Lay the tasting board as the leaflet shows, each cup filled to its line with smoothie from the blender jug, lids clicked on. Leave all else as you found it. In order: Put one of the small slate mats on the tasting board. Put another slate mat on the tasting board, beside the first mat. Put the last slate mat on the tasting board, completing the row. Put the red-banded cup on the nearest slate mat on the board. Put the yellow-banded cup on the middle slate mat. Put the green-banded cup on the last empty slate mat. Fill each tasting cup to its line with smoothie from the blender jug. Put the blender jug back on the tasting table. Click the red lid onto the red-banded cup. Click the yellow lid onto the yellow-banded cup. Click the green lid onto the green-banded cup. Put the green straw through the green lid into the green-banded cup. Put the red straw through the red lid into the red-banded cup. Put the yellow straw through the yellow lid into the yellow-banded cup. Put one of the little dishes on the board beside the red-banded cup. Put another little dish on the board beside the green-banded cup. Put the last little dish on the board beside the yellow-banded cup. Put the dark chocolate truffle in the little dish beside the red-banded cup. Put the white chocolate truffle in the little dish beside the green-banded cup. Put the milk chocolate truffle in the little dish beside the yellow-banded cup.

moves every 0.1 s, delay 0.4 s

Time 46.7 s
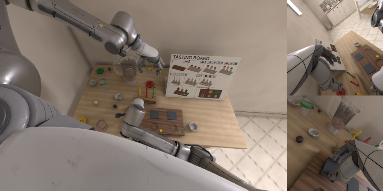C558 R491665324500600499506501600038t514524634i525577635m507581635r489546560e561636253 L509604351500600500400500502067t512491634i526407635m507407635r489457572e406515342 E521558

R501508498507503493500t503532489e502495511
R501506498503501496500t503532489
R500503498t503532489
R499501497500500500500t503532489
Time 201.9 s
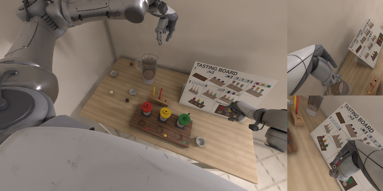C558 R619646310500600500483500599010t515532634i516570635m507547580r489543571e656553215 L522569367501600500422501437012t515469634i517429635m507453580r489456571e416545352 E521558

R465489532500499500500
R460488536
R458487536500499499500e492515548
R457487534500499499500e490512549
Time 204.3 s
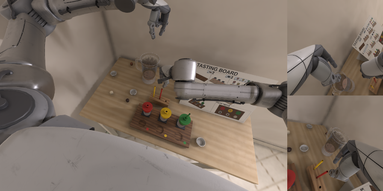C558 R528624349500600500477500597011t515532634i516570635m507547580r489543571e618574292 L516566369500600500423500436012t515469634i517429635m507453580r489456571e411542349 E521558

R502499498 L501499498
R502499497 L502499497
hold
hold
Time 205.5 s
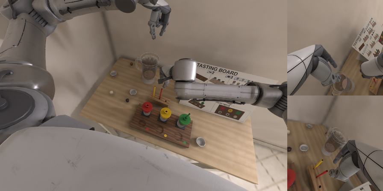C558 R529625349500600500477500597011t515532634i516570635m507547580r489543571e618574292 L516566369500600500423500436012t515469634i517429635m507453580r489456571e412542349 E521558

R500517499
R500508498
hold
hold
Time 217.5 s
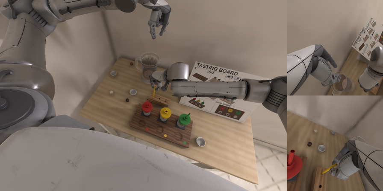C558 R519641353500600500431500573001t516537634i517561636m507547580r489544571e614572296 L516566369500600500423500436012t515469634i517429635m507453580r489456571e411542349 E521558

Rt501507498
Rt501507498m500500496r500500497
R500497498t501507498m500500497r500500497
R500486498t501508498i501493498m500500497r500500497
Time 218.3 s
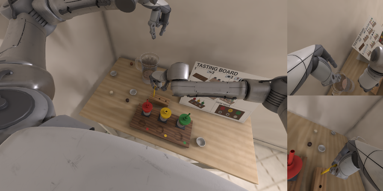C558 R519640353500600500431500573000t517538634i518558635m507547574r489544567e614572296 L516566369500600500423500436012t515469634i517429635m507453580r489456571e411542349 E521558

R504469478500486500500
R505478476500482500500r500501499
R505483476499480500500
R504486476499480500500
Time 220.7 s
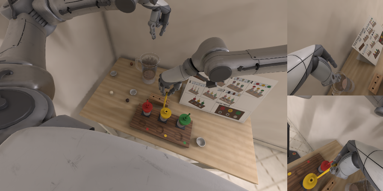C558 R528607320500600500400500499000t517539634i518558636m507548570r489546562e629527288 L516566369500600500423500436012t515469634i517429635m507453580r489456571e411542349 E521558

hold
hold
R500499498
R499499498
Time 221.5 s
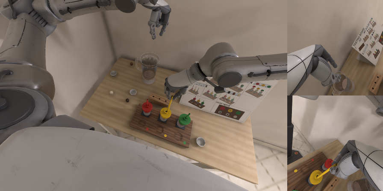C558 R533608316500600500400500499000t517539634i518558636m507548570r489546562e633528283 L516566369500600500423500436012t515469634i517429635m507453580r489456571e411542349 E521558

hold
hold
R499500498
R498501498
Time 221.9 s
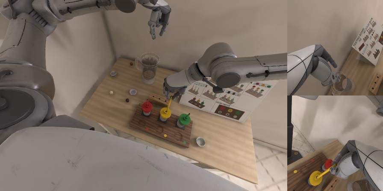C558 R532608316500600500400500499000t517539634i518558636m507548570r489546562e632528284 L516566369500600500423500436012t515469634i517429635m507453580r489456571e411542350 E521558

R498502498
R499503498
R500504499
R500505499
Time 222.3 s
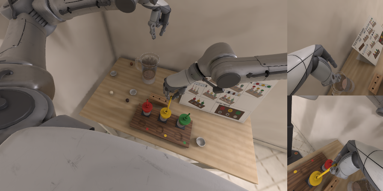C558 R532608316500600500400500499000t517539634i518558636m507548570r489546562e632528285 L516566369500600500423500436012t515469634i517429635m507453580r489456571e411542350 E521558

R500506498
R500508498
R500513498
R500519498e498512504
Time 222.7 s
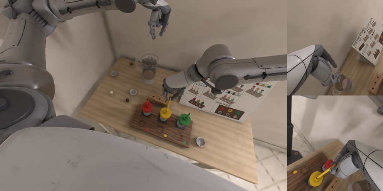C558 R532610316500600500400500499000t517539634i518558636m507548570r489546562e632529285 L516566369500600500423500436012t515469634i517429635m507453580r489456571e411542350 E521558

R500526498
R500531499
R500533498
R500531498501500500500
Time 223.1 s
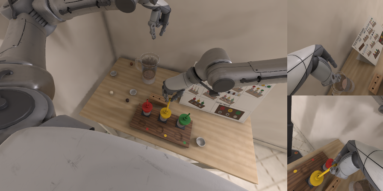C558 R532614316500600499400500499000t517539634i518558636m507548570r489546562e632532286 L516566369500600500423500436012t515469634i517429635m507453580r489456571e411542350 E521558

R500526498
R500519498
R500511498
hold
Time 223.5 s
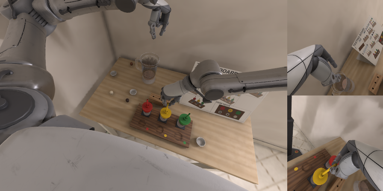C558 R531626316500600499400500499000t517539634i518558636m507548570r489546562e631541287 L516566369500600500423500436012t515469634i517429635m507453580r489456571e411542349 E521558

hold
hold
hold
hold
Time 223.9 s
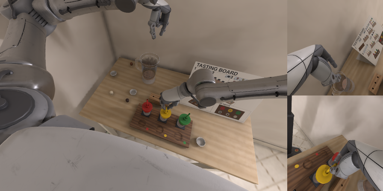C558 R532635316500600500400500499000t517539634i518558636m507548570r489546562e630549287 L516566369500600500423500436012t515469634i517429635m507453580r489456571e411542350 E521558

hold
hold
hold
hold
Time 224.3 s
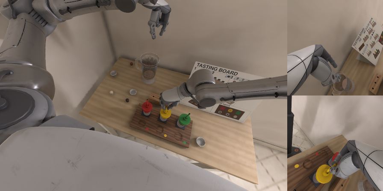C558 R532635316500600500400500499000t517539634i518558636m507548570r489546562e630549287 L516566369500600500423500436012t515469634i517429635m507453580r489456571e411542350 E521558

Rt500503499i500496499
Rt500499500i500499500
Ri500501500
hold
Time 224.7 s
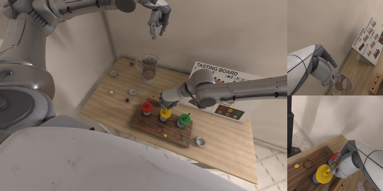C558 R532635316500600500400500499000t517539634i518558636m507548570r489546562e630549287 L516566369500600500423500436012t515469634i517429635m507453580r489456571e411542350 E521558

Rt500499500i500501500
Ri500501500
Rt499495500i499505500m500500501
Rt499492500i499510499m500500502r500499504
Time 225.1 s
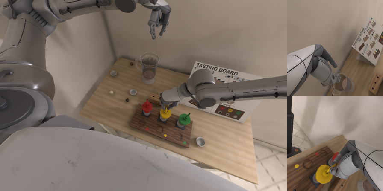C558 R532635316500600500400500499000t516537634i517559636m507548570r489546562e630549287 L516566369500600500423500436012t515469634i517429635m507453580r489456571e411542350 E521558

Rt498490500i499512499m500497505r500499506
Rt498489500i499513500m500497505r500499506
Rt498489500i499512500m500498504r500499505
Rt498489500i500511500
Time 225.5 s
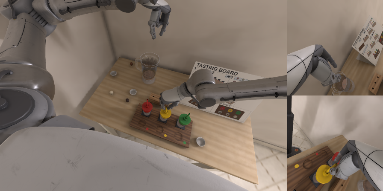C558 R532635316500600500400500499003t516535634i517561636m507548570r489546562e630549287 L516566369500600500423500436012t515469634i517429635m507453580r489456571e411542350 E521558

Rt498489500i500510500m499502504
Rt498489500i500510500r500500501
Ri500508500m500502503
Rt499497500
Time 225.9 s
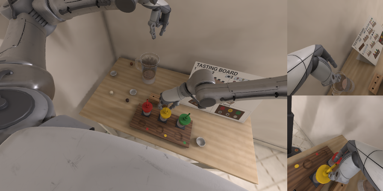C558 R532635316500600500400500499023t514522634i516577636m507545576r489544569e630549287 L516566369500600500423500436012t515469634i517429635m507453580r489456571e411542350 E521558

Rt500501500
hold
hold
hold
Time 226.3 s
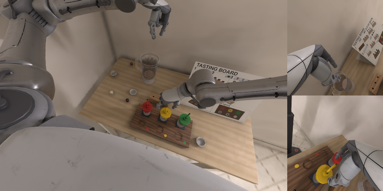C558 R532635316500600500400500499043t512509634i516590636m507547580r489544571e630549287 L516566369500600500423500436012t515469634i517429635m507453580r489456571e411542350 E521558

hold
hold
hold
hold
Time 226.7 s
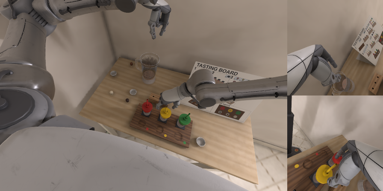C558 R532635316500600500400500499044t512510634i516592635m507547580r489544571e630549287 L516566369500600500423500436012t515469634i517429635m507453580r489456571e411542350 E521558

R500493498
R500481498
R499471501
R497466505500501500500e498470503
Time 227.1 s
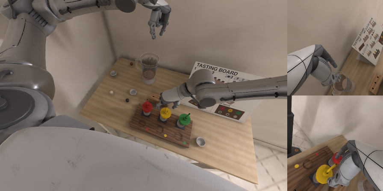C558 R532635316500600500400500499044t512510634i516592635m507547580r489544571e630549287 L516566369500600500423500436012t515469634i517429635m507453580r489456571e411542350 E521558

R494475515500503500500
R490493531500506500500
R486511542500507500500
R485520546500508500500
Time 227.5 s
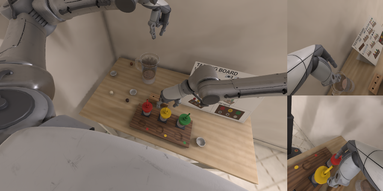C558 R532629316500600500400500499044t512510634i516592635m507547580r489544571e631544287 L516566369500600500423500436012t515469634i517429635m507453580r489456571e411542349 E521558

R483524544500508500500
R480526541501509500500e469523523
R475527538502510500500
R471527535502510500500
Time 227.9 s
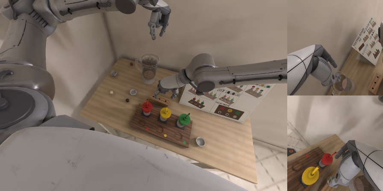C558 R528625328500600500400500507044t512510634i516592635m507547580r489544571e625541293 L516567369500600500423500436012t515469634i517429635m507453580r489456571e411543350 E521558

R467527531502509500500
R463528528502509500500
R460527524502509500500
R457527520502509500500
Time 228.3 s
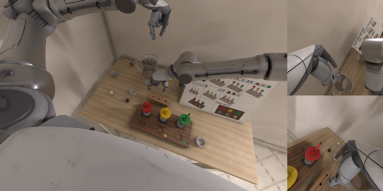C558 R519636346500600499402501519044t512510634i516592635m507547580r489544571e613550302 L516567369500600500423500436012t515469634i517429635m507453580r489456571e411542349 E521558

R457525517502509501500e454530508
R459524514502508501500
R464520511502506500500
R472515508501505500500
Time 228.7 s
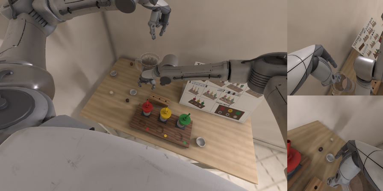C558 R504648359501600499405501532044t512510634i516592635m507547580r489544571e596563308 L516567369500600500423500436012t515469634i517429635m507453580r489456571e412542349 E521558

R483509505
R493504501
hold
hold
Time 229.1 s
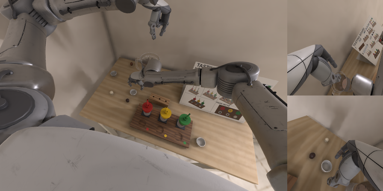C558 R487658366500600499409501542044t512510634i516592635m507547580r489544571e577574311 L517567369500600500423500436012t515469634i517429635m507453580r489456571e412542349 E521558

hold
R500509498
R500519498
R501523498
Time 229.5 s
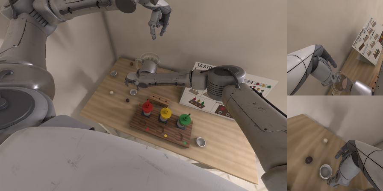C558 R482660367500600499410501544044t512510634i516592635m507547580r489544571e572576311 L517567369500600500423500436012t515469634i517429635m507453580r489456571e412542349 E521558

R501522499
R501520498
R501516497
R501508498
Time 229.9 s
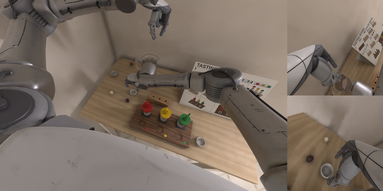C558 R482665367500600499410500544044t512510634i516592635m507547580r489544571e571579310 L517567369500600500423500436012t515469634i517429635m507453580r489456571e412542349 E521558

R500502498
hold
hold
R501498498
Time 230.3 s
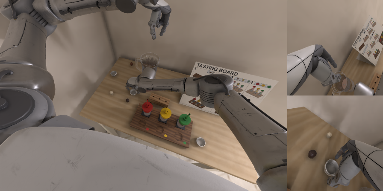C558 R482673367500600499410500544044t512510634i516592635m507547580r489544571e567585308 L517567369500600500423500436012t515469634i517429635m507453580r489456571e412542349 E521558

hold
R501498498
R501497498
hold
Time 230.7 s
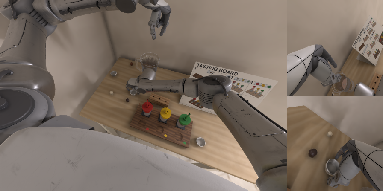C558 R482674367500600499410500544044t512510634i516592635m507547580r489544571e567585307 L517567369500600500423500436012t515469634i517429635m507453580r489456571e412542349 E521558

hold
hold
Ri500497500
Rt500504500i500493500
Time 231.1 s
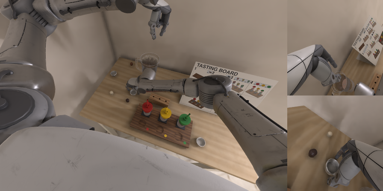C558 R482674367500600499410500544044t512510634i516592635m507547580r489544571e567585308 L517567369500600500423500436012t515469634i517429635m507453580r489456571e412542349 E521558

Rt501507500i500490500
Rt501508500i500490500
Rt501508500i500495500
Rt501507500i500494500
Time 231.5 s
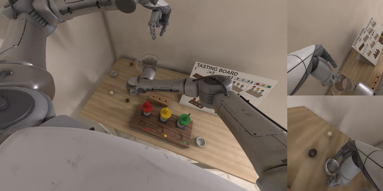C558 R482674367500600499410500544043t512510634i516591636m507547580r489544571e567585308 L517567369500600500423500436012t515469634i517429635m507453580r489456571e412542349 E521558

Rt499499499i500495499
Rt499502499i501491498m500500497r500500498
Rt500507499i502488498r500500497
Rt500510499i501491499m500500496r500500497
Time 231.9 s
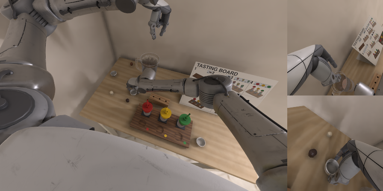C558 R482674367500600499410500544031t513517634i516581636m507547580r489544571e567585308 L517567369500600500423500436012t515469634i517429635m507453580r489456571e412542349 E521558

R501493497t501514499i501490499m500500497r500500497
R501482497t501514498i501489498m500500497r500500497
R496473491t501513498i501488498m500500497r500500497e509486506
R489471481500499500500t501512499m500500497r500500497e509487505
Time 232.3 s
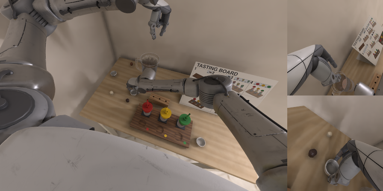C558 R482674367500600499410500544031t513515634i517577635m507547578r489544569e567585308 L517567369500600500423500436012t515469634i517429635m507453580r489456571e412542349 E521558

R481475469500498500500t500512499m500500497r500501497e506495502
R475483460500496500500t501512499m500500497r500501497e501502499
R471490455500495500500t501513498m500500497e495508497
R471494454500495500500t501513498m500501497r500501498e493510496
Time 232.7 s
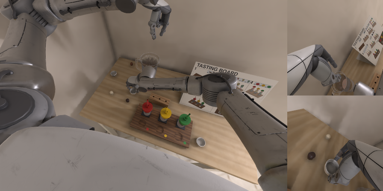C558 R482668366500600500410500544030t513517634i516578635m507547574r489544566e570582309 L517567369500600500423500436012t515469634i517429635m507453580r489456571e412542349 E521558

R475496452500495500500t501513498
R483496450500494500500t501512499r499501499
R496495449499494500500t501512499r499501499
R513494451499494500500t501512499
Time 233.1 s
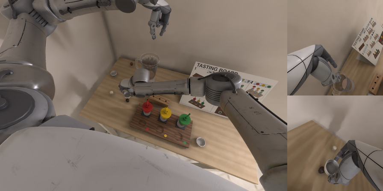C558 R472660352500600500408500540030t513516634i516578636m507548570r489545562e572582308 L517566369500600500423500436012t515469634i517429635m507453580r489456571e412542349 E521558

R528495457499494500500t501512498
R540496465499494500500t501512498
R546497471499494500500t501512498e546490492
R548498475499494500500t501512499e546486491
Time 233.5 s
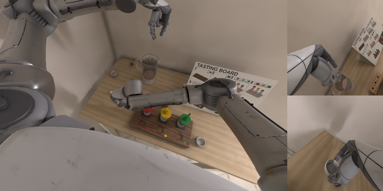C558 R465658331500600501405500533030t513517634i516578636m507549568r489546560e573588306 L517566369500600500423500436012t515469634i517429635m507453580r489456571e412542349 E521558

R548503478499495499500t501512499e543487488
R544508480499496499500t501512499e539491485
R535514484499496500500t501512499
R522518490499497500500t501512499
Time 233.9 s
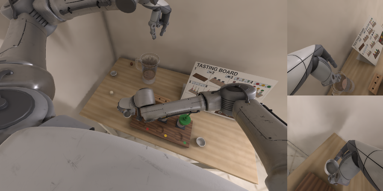C558 R479656316500600501403499525030t513517634i516578636m507548568r488546560e589588302 L517566369500600500423500436012t515469634i517429635m507453580r489456571e412542350 E521558

R511516495t501513498
R505508498t501513498
Rt501513498
Rt501512499
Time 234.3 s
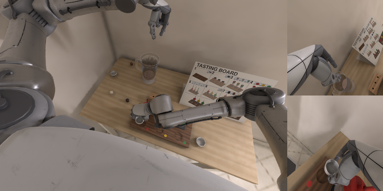C558 R496659308500600500402499518030t513516634i516578636m507548568r488546560e606586295 L516566369500600500423500436012t515469634i517429635m507453580r489456571e411542350 E521558

Rt500512499
Rt501512499
Rt501513498
R500500499t501513498
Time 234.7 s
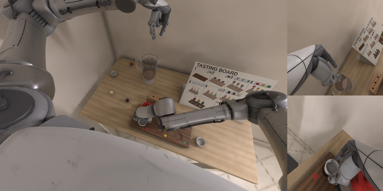C558 R500664307500600500402500517030t513517634i516578636m507548568r488546560e607588293 L516566369500600500423500436012t515469634i517429635m507453580r489456571e412542349 E521558

Rt501512498
Rt500512499
R500499499t500512499
Rt501512499
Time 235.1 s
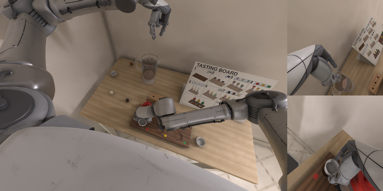C558 R499664307500600500402500517030t513517634i516578636m507548568r488546560e607588293 L516566369500600500423500436012t515469634i517429635m507453580r489456571e412542350 E521558

Rt501513498
Rt501513498
R500500499t501512498
R499505499t500512499
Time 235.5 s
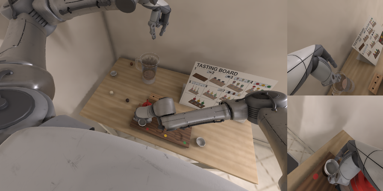C558 R499664307500600500402500517030t513516634i516578636m507548568r488546560e607588293 L516566369500600500423500436012t515469634i517429635m507453580r489456571e412542350 E521558

R499511500t500512499
R499513500t500512499
R499511499t501513498
R500506499t501513498
